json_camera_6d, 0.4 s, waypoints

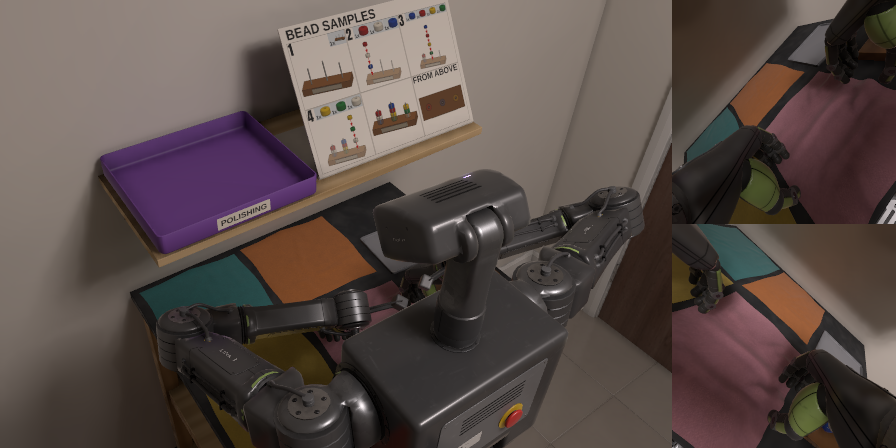R 187 185 1444, 3 82 57, -66 -41 63, 41, tips 15 19 124, 21 74 125, 4 75 125, -13 75 121, -28 76 109. L 21 254 1358, 4 81 58, 27 55 -79, 40, tips 16 -19 125, 21 -74 125, 4 -75 126, -13 -75 122, -27 -77 109. Base. Camera 1119, 2 -76 -65
{"right": {"position": [0.187, 0.185, 1.444], "rotation": [-0.748, 0.396, -0.532, -0.662, -0.406, 0.630], "gripper": 0.041, "thumb": [0.015, 0.019, 0.124], "index": [0.021, 0.074, 0.125], "middle": [0.004, 0.075, 0.125], "ring": [-0.013, 0.075, 0.121], "little": [-0.028, 0.076, 0.109]}, "left": {"position": [0.021, 0.254, 1.358], "rotation": [0.961, -0.187, 0.203, 0.274, 0.551, -0.788], "gripper": 0.040, "thumb": [0.016, -0.019, 0.125], "index": [0.021, -0.074, 0.125], "middle": [0.004, -0.075, 0.126], "ring": [-0.013, -0.075, 0.122], "little": [-0.027, -0.077, 0.109]}, "base": [0.000, 0.000, 0.000]}

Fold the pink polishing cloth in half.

{"right": {"position": [0.180, 0.190, 1.462], "rotation": [-0.748, 0.410, -0.522, -0.664, -0.487, 0.568], "gripper": 0.040, "thumb": [0.015, 0.020, 0.124], "index": [0.021, 0.074, 0.125], "middle": [0.004, 0.076, 0.126], "ring": [-0.013, 0.075, 0.121], "little": [-0.028, 0.077, 0.109]}, "left": {"position": [0.015, 0.258, 1.378], "rotation": [0.964, -0.165, 0.211, 0.267, 0.630, -0.729], "gripper": 0.041, "thumb": [0.015, -0.020, 0.125], "index": [0.021, -0.074, 0.126], "middle": [0.004, -0.074, 0.126], "ring": [-0.013, -0.074, 0.122], "little": [-0.027, -0.077, 0.110]}, "base": [0.000, 0.000, 0.000]}
